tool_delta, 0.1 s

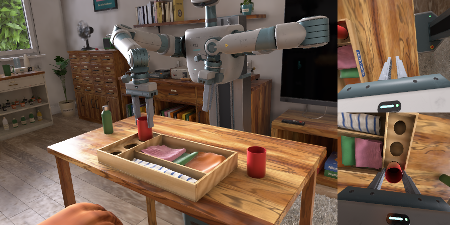R -120 353 1077, 0 100 0, -77 0 64, 58. L 145 328 1162, -13 99 11, 64 0 77, 16. Base. Camera 460, -2 28 96, 100 6 0

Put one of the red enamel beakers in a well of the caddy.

R499500504500500500497 L500500500 B500500500
